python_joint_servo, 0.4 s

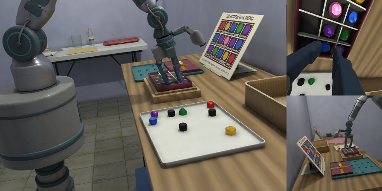R joints 25 32 114 4 20 80, 535 -229 74, 22 -8 -97, 92 -32 24, 32. Torso joints 157. Base. Camera -7 -1086 376, 39 86 -33, 89 -44 -11
arm.servo_j([0.438, 0.562, 1.984, 0.077, 0.356, 1.394])
arm.gripper.move(0.032)
torso.move(0.157)
base.move(0.000, 0.000, 0.000)

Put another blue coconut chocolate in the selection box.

arm.servo_j([0.438, 0.560, 1.990, 0.078, 0.353, 1.393])
arm.gripper.move(0.027)
